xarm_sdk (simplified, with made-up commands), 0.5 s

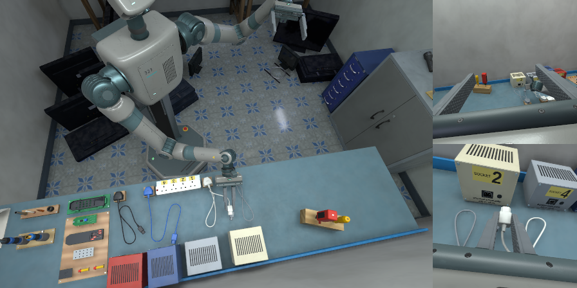R 698 -171 84, 60 -59 -54, -68 -73 4, 25. L 437 488 549, 64 -77 -7, -76 -64 11, 128. Base. Camera 718 -341 1150, -26 33 -91, 75 66 3
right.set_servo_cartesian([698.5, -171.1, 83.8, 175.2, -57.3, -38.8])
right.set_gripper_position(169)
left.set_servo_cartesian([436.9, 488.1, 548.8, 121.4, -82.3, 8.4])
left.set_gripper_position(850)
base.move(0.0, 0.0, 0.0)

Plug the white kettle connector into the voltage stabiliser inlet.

right.set_servo_cartesian([770.8, -167.4, 58.0, 179.3, -56.7, -39.7])
right.set_gripper_position(1)
left.set_servo_cartesian([436.9, 487.7, 548.9, 121.7, -82.4, 8.1])
base.move(-0.1, 0.0, 0.0)
